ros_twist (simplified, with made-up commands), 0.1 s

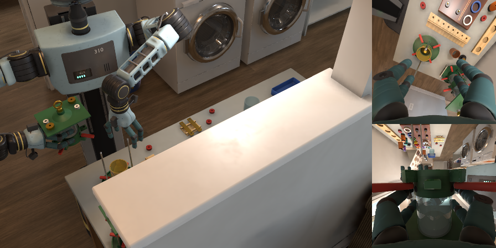R 379 -170 349, -14 97 -21, -99 -15 0, 70, tips 18 -42 131, 19 44 131, -19 39 131, -19 -39 131. L 440 9 286, 1 1 -100, 81 58 1, 83, tips 19 50 131, 19 -50 131, -19 -49 131, -19 50 131. Base. Camera 1429 -202 1343, -64 29 -71, 42 91 -2

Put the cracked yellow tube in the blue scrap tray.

right_twist: {linear: {x: -0.032, y: -0.108, z: 0.031}, angular: {x: 0.00, y: 0.00, z: 0.00}}
right_gripper: {position: 0.055}
right_thumb: {thumb_x: 0.000, thumb_y: 0.000, thumb_z: 0.000}
right_index: {index_x: -0.010, index_y: 0.000, index_z: 0.000}
right_middle: {middle_x: 0.000, middle_y: 0.000, middle_z: 0.000}
right_ring: {ring_x: -0.010, ring_y: -0.001, ring_z: 0.008}
left_twist: {linear: {x: -0.044, y: -0.065, z: -0.066}, angular: {x: 0.00, y: 0.00, z: 0.00}}
left_gripper: {position: 0.084}
left_thumb: {thumb_x: 0.000, thumb_y: 0.000, thumb_z: 0.000}
left_index: {index_x: 0.000, index_y: 0.000, index_z: 0.000}
left_middle: {middle_x: 0.000, middle_y: 0.000, middle_z: 0.000}
left_ring: {ring_x: 0.000, ring_y: 0.000, ring_z: 0.000}
cmd_vel: {linear: {x: 0.000, y: 0.000}, angular: {z: 0.00}}
